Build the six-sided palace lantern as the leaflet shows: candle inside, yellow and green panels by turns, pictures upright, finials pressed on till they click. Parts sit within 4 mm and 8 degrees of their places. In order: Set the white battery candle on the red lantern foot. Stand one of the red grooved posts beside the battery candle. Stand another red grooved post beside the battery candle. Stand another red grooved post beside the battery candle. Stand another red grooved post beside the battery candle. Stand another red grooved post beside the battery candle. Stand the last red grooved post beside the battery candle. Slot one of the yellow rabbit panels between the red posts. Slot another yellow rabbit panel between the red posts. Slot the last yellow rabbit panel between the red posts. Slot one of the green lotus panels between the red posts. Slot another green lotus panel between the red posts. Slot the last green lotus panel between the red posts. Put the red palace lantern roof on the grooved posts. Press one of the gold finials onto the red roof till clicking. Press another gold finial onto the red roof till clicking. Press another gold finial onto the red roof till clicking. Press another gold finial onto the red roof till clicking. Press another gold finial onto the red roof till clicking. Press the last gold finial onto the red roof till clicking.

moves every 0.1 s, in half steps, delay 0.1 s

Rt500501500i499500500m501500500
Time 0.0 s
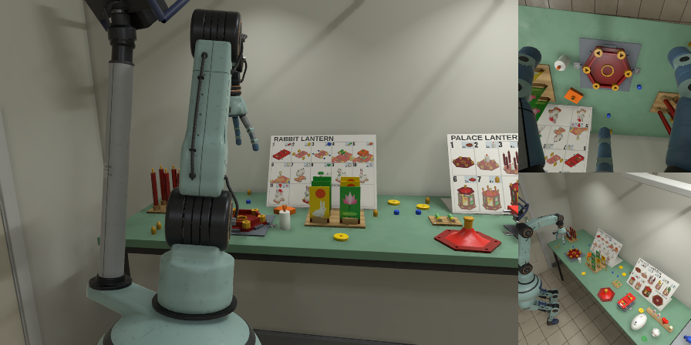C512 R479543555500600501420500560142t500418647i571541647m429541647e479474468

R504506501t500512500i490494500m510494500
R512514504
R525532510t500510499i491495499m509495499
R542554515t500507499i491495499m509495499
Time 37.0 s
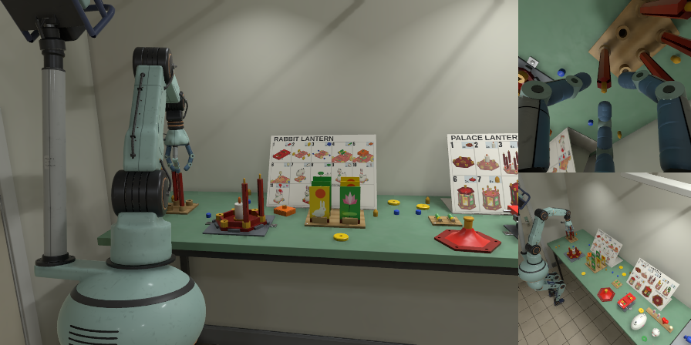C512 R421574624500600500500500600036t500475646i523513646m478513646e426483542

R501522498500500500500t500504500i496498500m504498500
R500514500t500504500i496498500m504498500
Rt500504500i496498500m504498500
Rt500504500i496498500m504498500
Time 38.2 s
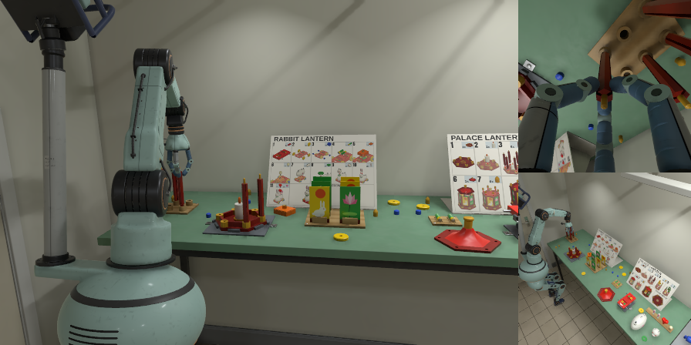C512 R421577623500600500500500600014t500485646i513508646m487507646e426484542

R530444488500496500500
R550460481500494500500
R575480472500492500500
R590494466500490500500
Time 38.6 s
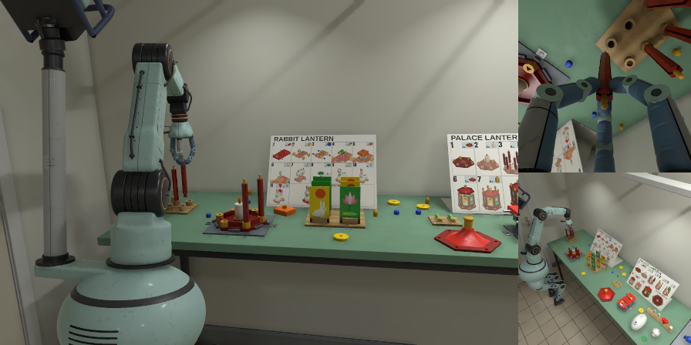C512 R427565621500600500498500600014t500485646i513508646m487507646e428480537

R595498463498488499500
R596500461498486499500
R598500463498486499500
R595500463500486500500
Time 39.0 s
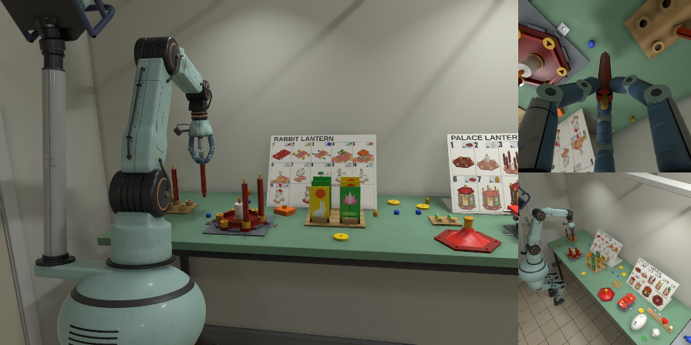C512 R448564613499600500488500599014t500485646i513508646m487507646e433478531

R598498463500486500500
R595500463500488497500
R595502463500488497500
R595504463498488499500
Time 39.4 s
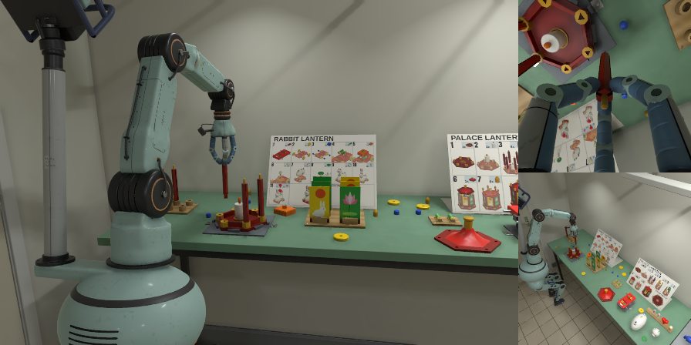C512 R468564605499600500478499598014t500485646i513508646m487507646e437477528

R584512467498490499500
R572520473500492497500
R554522479
R534520486500498500500i490493494m511495494
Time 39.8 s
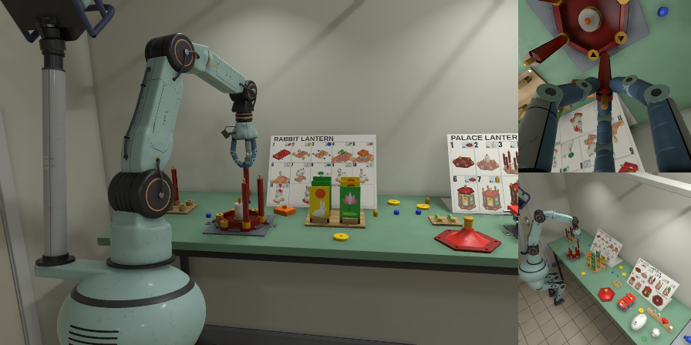C512 R487567597500600500471500596014t500485646i513508646m487507646e442478528

R518514494
R510506497
hold
hold
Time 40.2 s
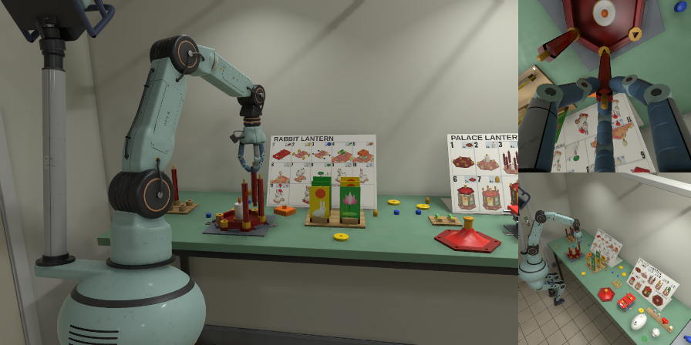C512 R492570595499600500470500595014t500485646i513507646m487508646e444479529

hold
R500502500
R501506498
R500510497498502499500
R498510499
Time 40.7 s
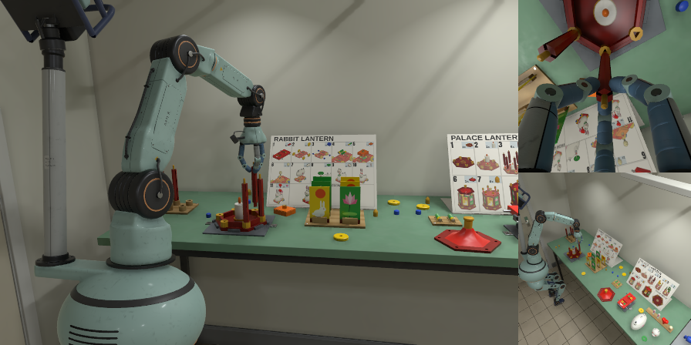C512 R493570595500600500470500595014t500485646i513507646m487508646e445479529

R500510500
R500510500
R500510500
R500510500
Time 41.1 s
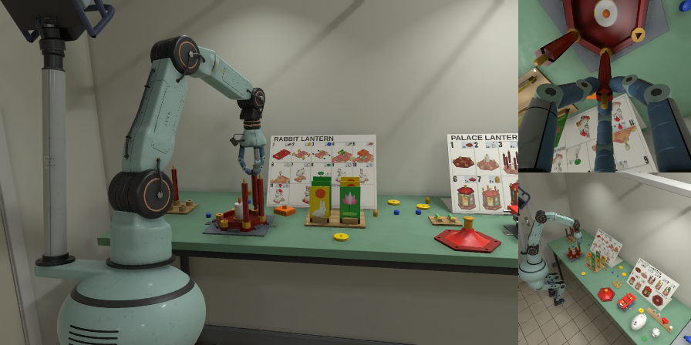C512 R493573595500600500471500596014t500485646i513507646m487508646e445479530

R500510500
R500508500
R500508500
R500510500
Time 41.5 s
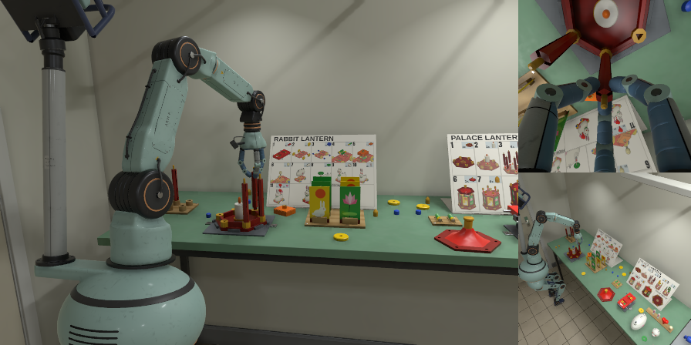C512 R493575595500600499471501596014t500485646i513507646m487508646e445480530

R500510500
R500508500
R500506500
hold
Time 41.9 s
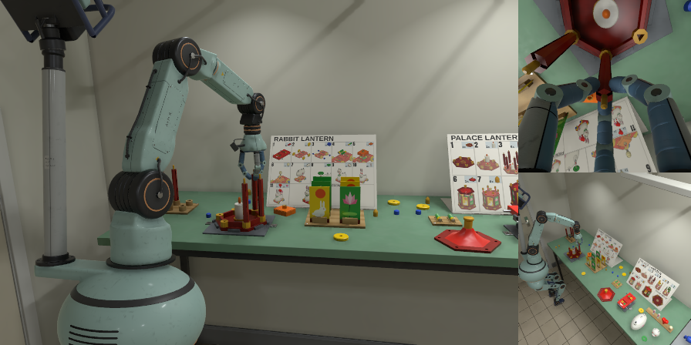C512 R493577595500600500471500596014t500485646i513507646m487508646e446480531

hold
Rt500507497i492495496m508496496
Rt500502499i497498499m503499499
Rt500499500i501500500m499501500
Rt500497500i503501500m497501500
Rt500495500i504502500m496502500
R500500500t500485500i513508500m488507500
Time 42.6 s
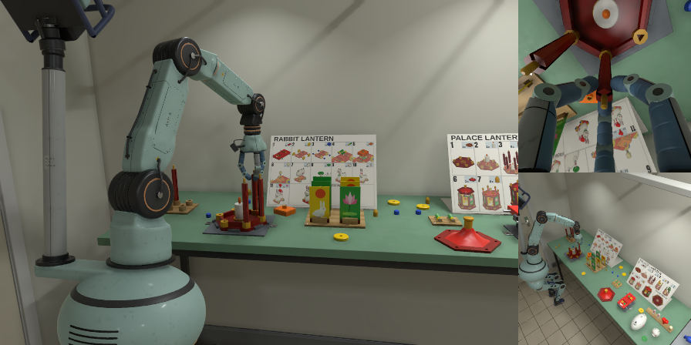C512 R493577595500600500471500596019t500483646i515508646m485509646e446480531

R500488500t500488500i511507500
R499472502502502501500
R491452505502510501500t500498500
R479440511500518500500
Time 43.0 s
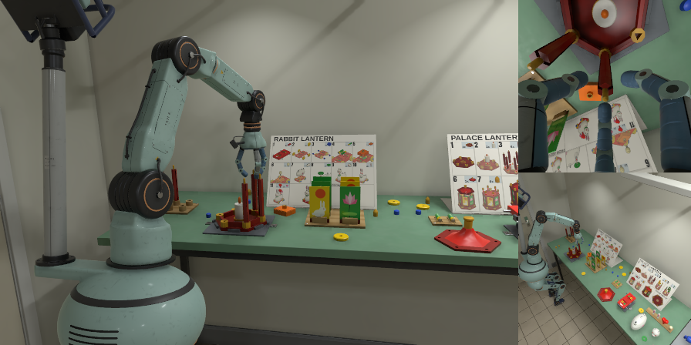C512 R492573595500600500472500596044t500470646i526515646m474515646e445479530

R455454525498526499500
R435474541500534500500
R426492546500536500500
R428500543500536500500
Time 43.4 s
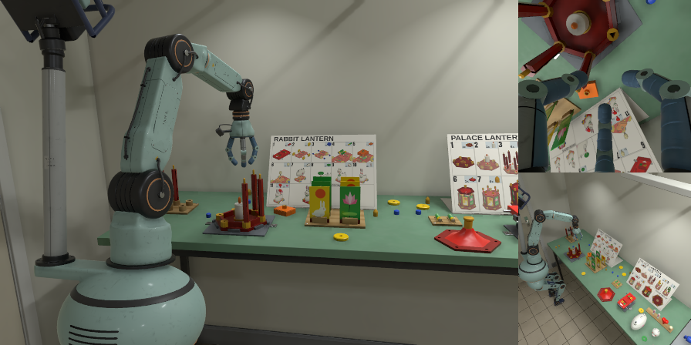C512 R479564603500600500497500600045t500470646i527515646m474515646e440478529

R431504540500538500500
R435506538502538501500
R436504539502538501500
R439502536500538500500
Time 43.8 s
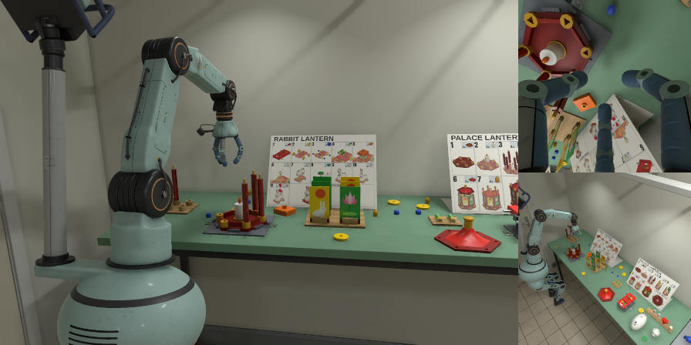C512 R466565610501600500522500598045t500470646i527515646m474515646e438479532

R439504536499538502500
R440504534500538503500
R440504534502538501500
R442504536500538500500
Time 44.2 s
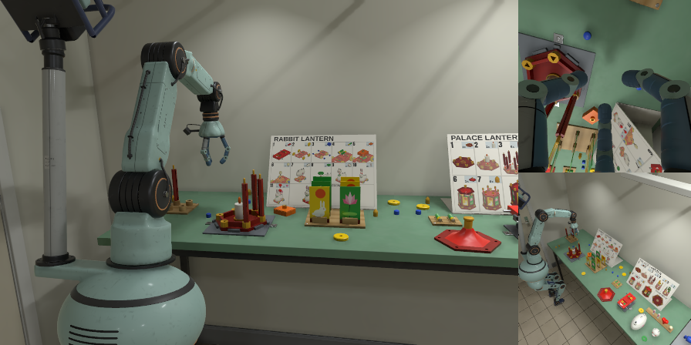C512 R451566619500600500552500585045t500470646i527515646m474515646e435481537

R439504536500538500500
R439504536502538501500
R435504538502538501500
R434504539500538500500
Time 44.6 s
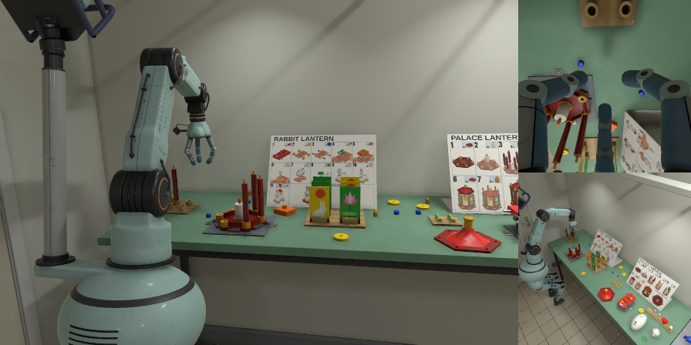C512 R440567626500600500572500569045t500470646i527515646m474515646e432484542

R428506543500538500500
R425506543502538501500
R424506545503534500500
R424504545500530500500
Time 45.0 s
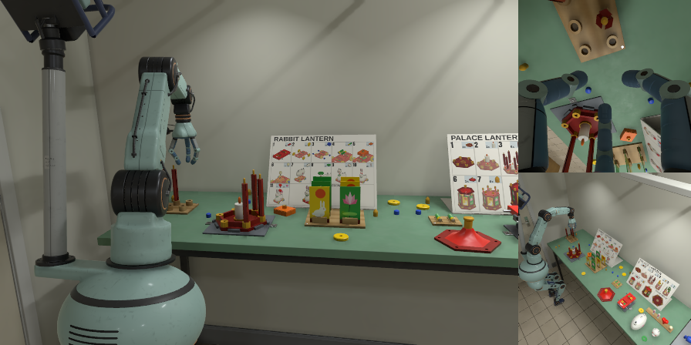C512 R424568636500600500589500546045t500470646i527515646m474515646e427489550

R439504536500522500500
R453504527502514501500
R475502513502506501500
R491500505
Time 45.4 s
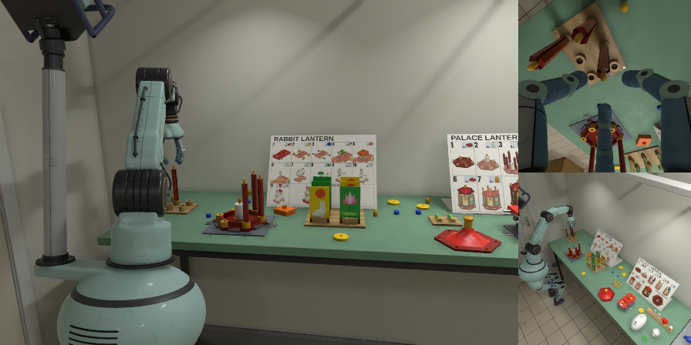C512 R412569643500600500595500533045t500470646i527515646m474515646e422496557

R498502503
hold
hold
hold
R501506498t500504500i496498500m503498500
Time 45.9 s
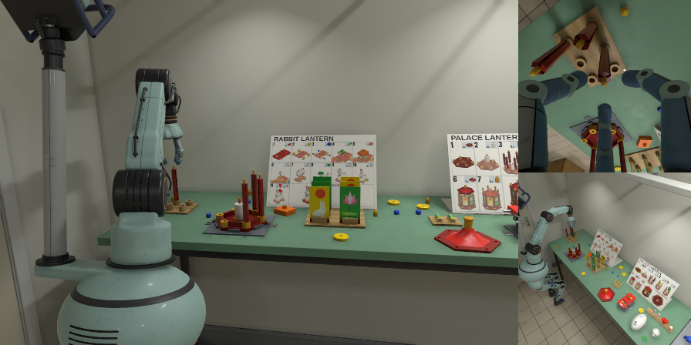C512 R411569644500600500595500533045t500470646i527515646m474516646e421497558

R501516498
R501526498t500504500m503498500
R500534500t500504500i496498500m503498500
R500534500t500504500m503498500
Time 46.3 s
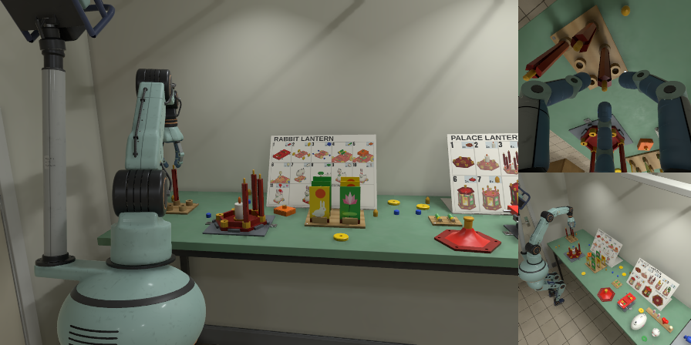C512 R411573643500600500595500533037t500474646i523513646m477514646e421497558

R500530500t500504500i497498500m503498500
R500520500t500504500i496498500m503498500
R500512500t500504500m503498500
R500506500t500504500i496498500m503498500
